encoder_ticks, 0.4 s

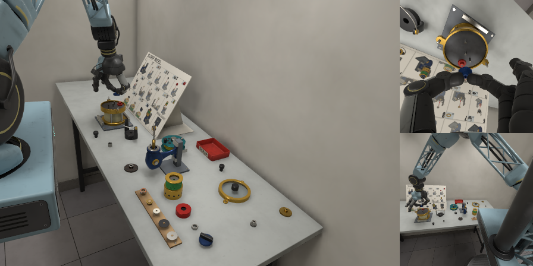R joints -63 47 3 91 -14 30 -48, 420 714 143, 17 17 -97, -56 82 5, 4, tips 0 -16 158, 30 94 176, 0 11 160, -30 107 171. Torso joints 579. Camera 199 -487 603, 43 77 -47, 90 -43 11
1337,2587,2086,3079,1888,2386,1501,4,0,-16,158,30,94,176,0,11,160,-30,107,171,579

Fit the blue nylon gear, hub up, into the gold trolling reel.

1310,2611,2068,3068,1884,2374,1535,0,0,-13,156,30,94,176,0,3,156,-30,108,170,579
